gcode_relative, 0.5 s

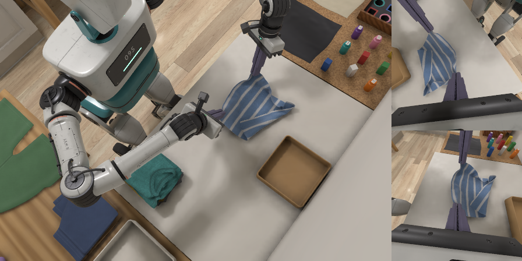R 456 27 75, 8 61 -79, 99 -14 -1, 2. L 484 225 87, -1 -31 -95, -85 51 -15, 2. Base. Camera 692 -330 1065, -26 25 -93, 85 52 -10

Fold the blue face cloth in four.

T1 G91 G1 X22.7 Y-7.5 Z56.0 A-3.4 B-1.1 C0.0 S2.1
T2 G91 G1 X21.0 Y-5.2 Z47.1 A-3.4 B6.7 C14.2 S2.7
